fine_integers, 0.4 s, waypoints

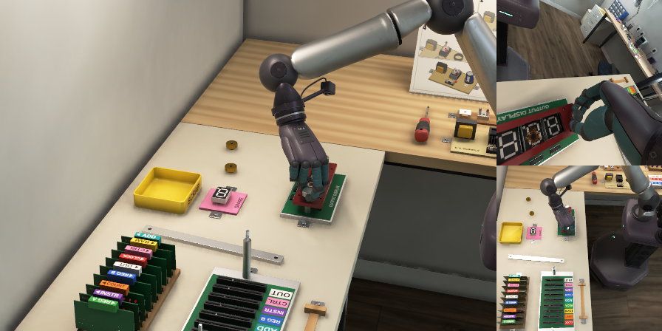R 480 218 61, 1 1 -100, -81 59 0, 16, tips 15 31 125, 24 62 125, 6 62 125, -10 42 56, -22 41 51. Base. Camera 2 1535 898, 37 -79 -49, -90 -43 2
47960,21847,6079,-14115,27925,114,1580,1497,3110,12454,2424,6168,12499,624,6212,12524,-994,4205,5612,-2178,4148,5077,0,0,0

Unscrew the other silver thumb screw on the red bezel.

47959,21785,5924,-26468,16957,-78,120,1636,5006,11785,2272,5418,12258,583,5413,12149,-1045,4153,5673,-2105,4071,5134,3,-1,-3
